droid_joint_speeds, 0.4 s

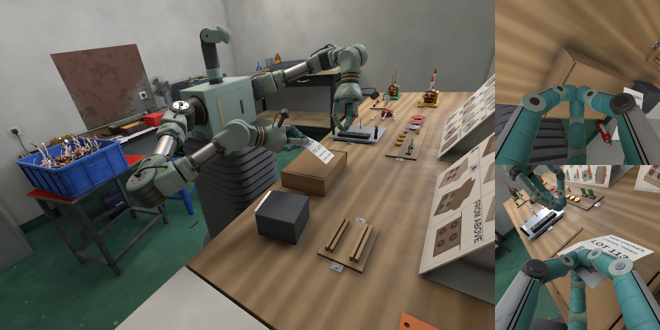R joints 65 52 -60 128 -115 44 -40, 475 -45 165, 37 86 -35, 42 -50 -76, 0, tips 0 -5 146, 7 3 147, -7 4 147. L joints 109 42 -100 96 -89 83 4, 530 140 152, 8 -40 -91, 90 -36 24, 0, tips 0 7 146, 7 -4 147, -6 -4 147. Torso joints 258. Base. Camera 874 -659 472, -67 59 -46, 71 68 -16

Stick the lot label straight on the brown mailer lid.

[-0.03, -0.16, -0.06, 0.06, -0.37, 0.06, 0.36, 1.00, 0.000, -0.008, 0.005, 0.011, 0.005, 0.009, -0.012, 0.006, 0.009, 0.01, 0.00, 0.00, 0.00, 0.00, 0.01, 0.00, 1.00, 0.000, 0.000, 0.000, 0.000, 0.000, 0.000, 0.000, 0.000, 0.000, -0.003, 0.000, 0.000, 0.000]
